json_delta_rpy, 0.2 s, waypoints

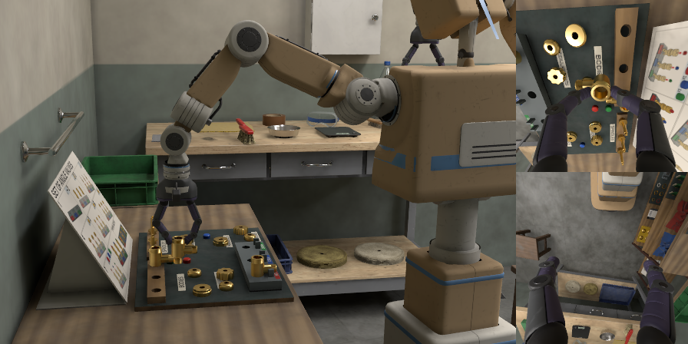R 393 -113 453, 0 0 -100, 0 100 0, 126, tips 0 -74 146, 0 74 147. L 76 708 116, 0 1 -100, 15 99 1, 23, tips 0 19 146, 0 -21 146. Base. Camera -1324 960 609, 93 -30 -23, -30 -95 1

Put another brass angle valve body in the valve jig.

{"right": {"position": {"x": 0.4, "y": -0.5, "z": -0.4}, "rotation": {"roll": 0.1, "pitch": -0.1, "yaw": 0.0}}, "left": {"position": {"x": 4.1, "y": -52.8, "z": 1.7}, "rotation": {"roll": -0.5, "pitch": 0.0, "yaw": -0.3}, "grip": 0.06, "thumb": {"thumb_x": 0.0, "thumb_y": -25.7, "thumb_z": -12.8}, "index": {"index_x": 0.0, "index_y": 39.0, "index_z": -21.0}}, "base": {"forward": 0.0, "left": 0.1, "turn_left": 0.0}}
